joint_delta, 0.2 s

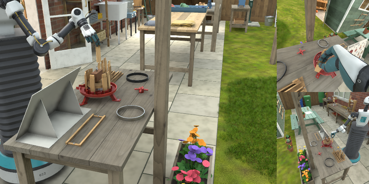R joints 15 27 110 -14 -109 96, 439 -469 1081, 37 -7 -93, -16 -99 1, 2, tips 15 37 125, 24 54 126, 7 54 126, -10 42 57, -22 41 52. Torso joints 461. Base. Camera -299 -2093 1509, 50 77 -40, 84 -55 -1

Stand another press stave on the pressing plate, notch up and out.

R443582515563470614498t501509497i499496499m500496498r500499500l501499501
